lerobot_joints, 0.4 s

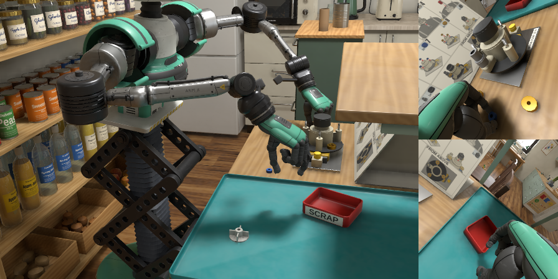R joints 81 77 -75 110 65 -59 35, 533 -329 103, 0 -1 -100, 100 5 0, 22, tips 15 21 124, 15 73 125, 6 43 74, -10 40 66, -21 39 60. L joints 104 51 -117 105 70 -34 29, 534 133 15, 1 0 -100, -81 59 -1, 4, tips 14 -33 124, 16 -60 125, 6 -44 66, -10 -42 59, -22 -40 54. Torso joints 240. Base. Camera 685 -1207 558, -33 86 -39, 94 34 -5
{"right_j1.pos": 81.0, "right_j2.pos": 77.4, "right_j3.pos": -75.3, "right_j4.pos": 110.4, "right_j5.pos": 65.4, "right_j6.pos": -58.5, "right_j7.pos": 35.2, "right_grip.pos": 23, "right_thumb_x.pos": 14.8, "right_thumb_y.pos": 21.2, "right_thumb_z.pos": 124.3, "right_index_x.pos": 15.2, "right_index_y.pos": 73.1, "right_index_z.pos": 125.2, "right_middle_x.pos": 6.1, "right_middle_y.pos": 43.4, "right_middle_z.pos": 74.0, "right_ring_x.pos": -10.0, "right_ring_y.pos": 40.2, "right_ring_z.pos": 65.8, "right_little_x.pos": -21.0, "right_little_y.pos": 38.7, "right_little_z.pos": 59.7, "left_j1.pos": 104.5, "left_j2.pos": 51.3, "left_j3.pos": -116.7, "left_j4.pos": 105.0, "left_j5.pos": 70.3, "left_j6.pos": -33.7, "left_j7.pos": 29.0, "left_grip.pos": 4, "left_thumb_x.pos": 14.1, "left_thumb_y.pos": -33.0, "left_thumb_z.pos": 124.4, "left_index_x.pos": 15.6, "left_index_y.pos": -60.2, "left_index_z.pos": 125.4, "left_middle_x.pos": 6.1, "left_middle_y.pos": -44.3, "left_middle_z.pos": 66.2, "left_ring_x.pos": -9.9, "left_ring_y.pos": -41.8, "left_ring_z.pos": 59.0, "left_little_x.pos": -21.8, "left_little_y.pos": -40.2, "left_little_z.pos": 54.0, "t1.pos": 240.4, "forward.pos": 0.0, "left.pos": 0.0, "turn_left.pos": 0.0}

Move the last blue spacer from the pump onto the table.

{"right_j1.pos": 81.0, "right_j2.pos": 77.3, "right_j3.pos": -75.3, "right_j4.pos": 110.3, "right_j5.pos": 65.4, "right_j6.pos": -58.6, "right_j7.pos": 35.2, "right_grip.pos": 23, "right_thumb_x.pos": 14.7, "right_thumb_y.pos": 21.3, "right_thumb_z.pos": 124.2, "right_index_x.pos": 15.0, "right_index_y.pos": 72.9, "right_index_z.pos": 125.2, "right_middle_x.pos": 6.0, "right_middle_y.pos": 44.2, "right_middle_z.pos": 73.7, "right_ring_x.pos": -10.0, "right_ring_y.pos": 40.2, "right_ring_z.pos": 65.7, "right_little_x.pos": -20.7, "right_little_y.pos": 38.6, "right_little_z.pos": 59.8, "left_j1.pos": 104.2, "left_j2.pos": 51.4, "left_j3.pos": -116.9, "left_j4.pos": 104.6, "left_j5.pos": 71.3, "left_j6.pos": -33.0, "left_j7.pos": 27.1, "left_grip.pos": 10, "left_thumb_x.pos": 14.3, "left_thumb_y.pos": -28.7, "left_thumb_z.pos": 124.1, "left_index_x.pos": 15.8, "left_index_y.pos": -64.2, "left_index_z.pos": 125.3, "left_middle_x.pos": 6.4, "left_middle_y.pos": -43.8, "left_middle_z.pos": 66.8, "left_ring_x.pos": -9.9, "left_ring_y.pos": -41.8, "left_ring_z.pos": 60.1, "left_little_x.pos": -21.2, "left_little_y.pos": -40.5, "left_little_z.pos": 53.7, "t1.pos": 240.2, "forward.pos": -0.1, "left.pos": 0.0, "turn_left.pos": 0.0}
